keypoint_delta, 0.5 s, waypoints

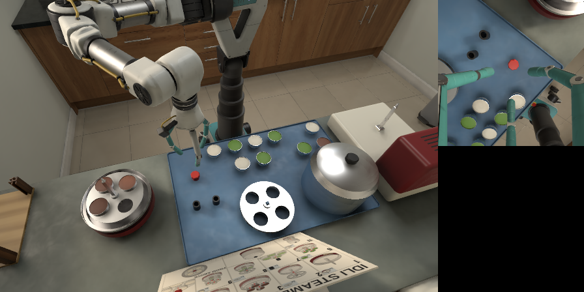R -85 576 422, -1 100 0, -37 0 93, 65, tips 0 -39 199, 33 20 199, -34 20 199. Base. Camera 734, -1 79 62, 100 1 0

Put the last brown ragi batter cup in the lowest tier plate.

R709479560505500499499499506t500501500i499500500m500500500 B500500500
